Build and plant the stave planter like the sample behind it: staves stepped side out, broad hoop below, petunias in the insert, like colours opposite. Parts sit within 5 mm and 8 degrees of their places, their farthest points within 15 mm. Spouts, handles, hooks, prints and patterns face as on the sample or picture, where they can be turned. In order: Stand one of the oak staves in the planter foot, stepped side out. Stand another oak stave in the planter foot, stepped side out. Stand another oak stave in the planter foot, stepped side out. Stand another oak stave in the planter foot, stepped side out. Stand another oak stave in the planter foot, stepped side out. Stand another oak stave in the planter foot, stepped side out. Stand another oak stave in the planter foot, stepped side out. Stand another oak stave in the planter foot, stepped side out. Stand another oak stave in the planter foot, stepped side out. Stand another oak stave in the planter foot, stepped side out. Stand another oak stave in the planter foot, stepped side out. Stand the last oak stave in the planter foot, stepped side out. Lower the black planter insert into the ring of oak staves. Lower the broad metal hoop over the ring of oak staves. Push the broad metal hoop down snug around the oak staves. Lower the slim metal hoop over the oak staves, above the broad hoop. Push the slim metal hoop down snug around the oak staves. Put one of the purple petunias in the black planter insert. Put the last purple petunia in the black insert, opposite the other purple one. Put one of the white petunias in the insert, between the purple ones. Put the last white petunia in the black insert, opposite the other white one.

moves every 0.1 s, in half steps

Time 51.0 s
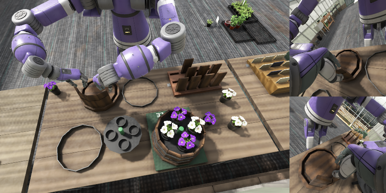C559 R408658365500600500592500538026t515526625i521567626m504567626r487568622e355603417 L447657356500600497576498435026t515474625i521433625m504433625r488432622e527595372

R561498495500536500500 L556500486502464499500
R563502494500538500500 L560504485502464499500e572488517
R565506494499536498500e503496495 L560506483500466500500e566486520
R565508496499536498500 L560506483500464500500e566490525
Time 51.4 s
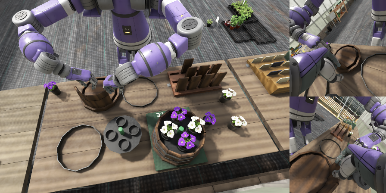C559 R422658363500600500599500511026t515526625i521567626m504567626r487568622e356604416 L460658353501600498591498458026t515474625i521433625m504433625r488432622e542593376

R563506494500536500500 L560506485500464500500e562492526
R563508494500536500500 L560510485500466500500e558494527
R563508494499536498500 L558508483501464502500e554494528
R561506495499536498500 L558506483500464500500
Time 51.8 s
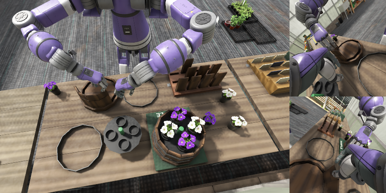C559 R436659362500600500599500484026t515526625i521567626m504567626r487568622e358603412 L473659349501600498599499484026t515474625i521433625m504433625r488432622e555592382

R561506495500538500500 L556506486502464499500
R558504493500536500500 L554504486500466500500
R555502495500534500500 L550502485500468500500
R541500497500526500500 L536500489500474500500
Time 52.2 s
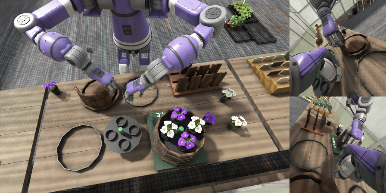C559 R449661361500600500591501458026t515526625i521567626m504567626r487568622e363603406 L485660346501600499599499510026t515474625i521433625m504433625r488432622e565590388

R524498497499518498500 L521500494500484500500
R510498499 L510500497
L502500499500498500500
hold
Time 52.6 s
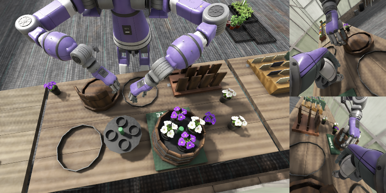C559 R452660360500600500587500451026t515526625i521567626m504567626r487568622e365603405 L488660345501600499598499518026t515474625i521433625m504433625r488432622e567590390

hold
hold
hold
R498502501 L500500500
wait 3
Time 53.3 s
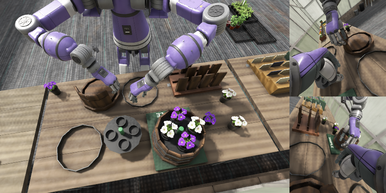C559 R452660360500600500587500451026t515526625i521567626m504567626r487568622e364604405 L488660345501600499598499518026t515474625i521433625m504433625r488432622e567590390

B498502503
B491507510
B480513520
B470520531
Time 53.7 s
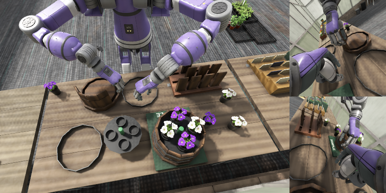C559 R460661364501600501589500455026t515526625i521567626m504567626r487568622e369604405 L496661351501600500598499522026t515474625i521433625m504433625r488432622e572590397

B463525539
B457529544
B454530547
B452531549
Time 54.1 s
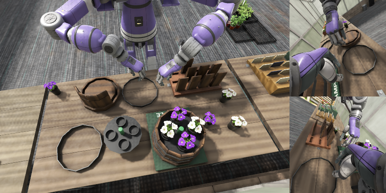C559 R488661383500600500595500468026t515526625i521567626m504567626r487568622e391604410 L526661374501600500594499535026t515474625i521433625m504433625r488432622e593590428

B455529546
B460526542
R497502497 B467522536
B475517527
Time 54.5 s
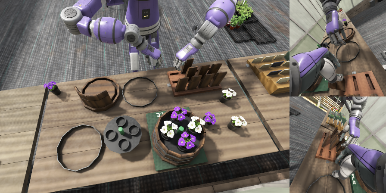C559 R509660402500600500598500480026t515526625i521567626m504567626r487568622e411603418 L548660398501600499589500546026t515474625i521433625m504433625r488432622e609590462

B485511516
R497502497500500500500 B494504507
hold
hold
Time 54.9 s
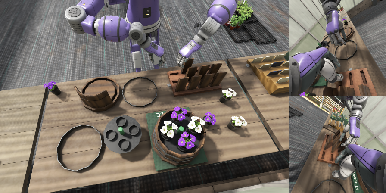C559 R512661405500600500598500482026t515526625i521567626m504567626r487568622e415603420 L551660402501600500588499548026t515474625i521433625m504433625r488432622e612590470

hold
hold
hold
hold
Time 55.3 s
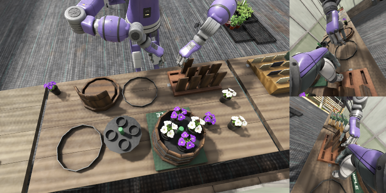C559 R512660405500600500598500481026t515526625i521567626m504567626r487568622e415604419 L551660402501600500588499548026t515474625i521433625m504433625r488432622e612590469

hold
R513500502500508500500 L513500500500492500500
R531500508500520500500 L530500502500482500500
R547498511500528500500 L545500504500472500500
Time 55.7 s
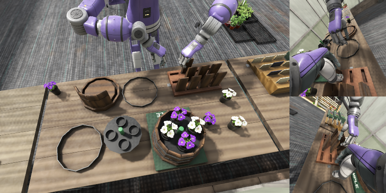C559 R517661406500600500596500472026t515526625i521567626m504567626r487568622e418604418 L555660402501600500583499556026t515474625i521433625m504433625r488432622e613589472

R556496515500534500500 L556498505500464500500
R561494516500538500500 L560494505500462500500
R565494515500540500500 L562494507500462500500e519490544
R567492516500540500500 L564492504500462500500e517488543
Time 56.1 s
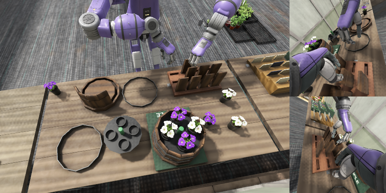C559 R530659409500600501584500446026t515526625i521567626m504567626r487568622e432608413 L568659403501600500564499577026t515474625i521433625m504433625r488432622e618588481

R567490516498540501500 L566492504500462500500e514490542
R567490516498538501500 L566490504500462500500e511492538
R568492518500538500500 L566492506500462500500
R568494518499538498500 L566494506500462500500
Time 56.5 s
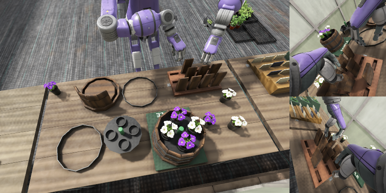C559 R545657413500600500565500424026t515526625i521567626m504567626r487568622e452610411 L583657404500600500539500592026t515474625i521433625m504433625r488432622e621586490

R567496516499538498500e598504509 L566498506500462500500
R565500515500538500500 L561500503500462500500
R561504516500538500500 L559502504500462500500
R556512515500538500500 L556510505500462500500e504516522
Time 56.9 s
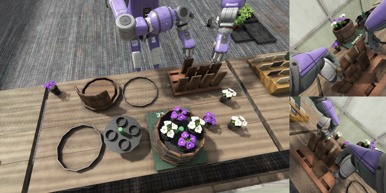C559 R559658416500600501540501409026t515526625i521567626m504567626r487568622e473611415 L596658405500600500511500599026t515474625i521433625m504433625r488432622e622588496

R550518513498538501500 L549518504500464500500
R540528509498536501500 L540530503499466498500
R531542508500532500500 L532540501499468498500
R520550503500520500500 L516550499500480500500
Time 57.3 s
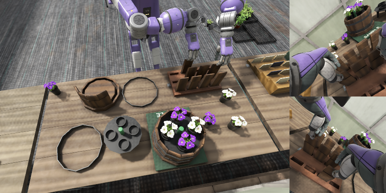C559 R567665418500600501516501401026t515526625i521567626m504567626r487568622e489615423 L604665406500600500486500599026t515474625i521433625m504433625r488432622e623591498

R507554502t500505500i500497500m500497500r501497500 L504554501t500496500i500503500m500502500r500503500
R500548500t500507500i500494500m500494500r501495500e501520502 L498548501t500494500i500505500m500505500r500505500
R500536500t500507500r500495500e498512501 L500534500t500494500i500505500r500505500e499508488
R500518500499500498500t500506500i500494500m500494500r500495500 L500518500t500495500i500506500m500505500r500505500
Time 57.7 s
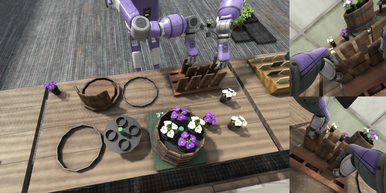C559 R567674418500600500515500401014t515533625i521562626m504562626r488563622e490620424 L605674406500600500486500599016t515468625i521438626m504437625r488437622e622594495

Rt500505500i500494500m500494500r500495500 Lt500495500i500506500m500505500r500505500
Rt500505500i500494500m500494500r500495500 Lt500495500i500506500m500505500r500505500
Rt500502499i500497499m500499499r500494500 Lt500495500i500506500m500505500r500505500
Rt501509497i499496498m500499498r500494500 Lt500498499i500502499m500501500r500506500
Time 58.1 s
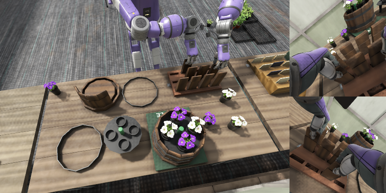C559 R567674418500600500515500401009t515534625i521558626m504558626r487557622e490620425 L604674406500600500486500599009t515467626i521443626m504442626r488443622e622594494

Rt501516494i499493497m500497498r500498499 L500502500t500491497i500505498m500501499r500506500
R500498500t502520493i499491497m500496499r500497499 L500498500t501484494i499507497m500502498r500502499
R500480500r501496498 L500482500t502479493i499510496m501504498r500503499
R498460499500498500500m501496498r501496498 L500460500t502481493
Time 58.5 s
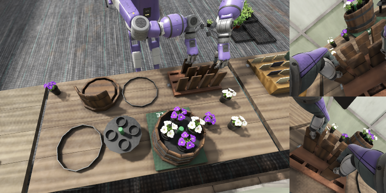C559 R567672418500600500515500401007t515536625i521558626m504558625r487557622e490620424 L605672406500600500486500599007t515465625i521443626m504443625r487444622e622594495

R487448498500492500500 L503436503500504500500i499511496r501504498
R473444493500484500500i500490496 L504422507500510500500r501504498
R452452487500474500500t500517494i500489496r500499500e438470460 L507410508500518500500t500482494
R436466479500468500500e412474457 L505402509500524500500r500501499
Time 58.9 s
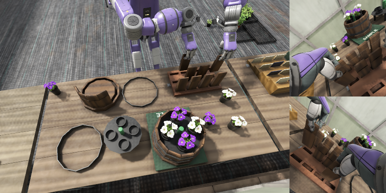C559 R560661416500600500530500405007t516536625i521558626m504558625r488556622e482614418 L606654407500600500495500600007t516464624i520442626m505443625r488445622e623590501

R420482477501466502500e395484462 L492402509500528500500
R411488474500464500500e382486468 L477402507500530500500
R409496474502466499500r500497499e377488478 L456418500502532499500
R404498472501466502500e370488490 L436428494502536499500
